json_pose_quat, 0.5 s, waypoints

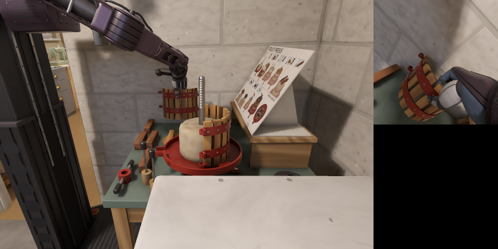R 435 192 188, -1 14 -99, -6 99 14, 9, tips 13 28 104, 17 50 106, 3 49 106, -11 52 102, -23 62 92. Base. Camera 523 -737 423, -5 92 -38, 100 4 -3
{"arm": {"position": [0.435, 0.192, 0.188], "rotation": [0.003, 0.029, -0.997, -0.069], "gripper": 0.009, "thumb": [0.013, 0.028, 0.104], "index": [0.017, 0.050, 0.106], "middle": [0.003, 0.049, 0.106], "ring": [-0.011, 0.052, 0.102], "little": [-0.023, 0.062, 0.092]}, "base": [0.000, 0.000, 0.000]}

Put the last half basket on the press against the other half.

{"arm": {"position": [0.435, 0.192, 0.191], "rotation": [0.003, 0.029, -0.997, -0.070], "gripper": 0.000, "thumb": [0.012, 0.046, 0.097], "index": [0.017, 0.037, 0.101], "middle": [0.004, 0.044, 0.104], "ring": [-0.011, 0.049, 0.101]}}
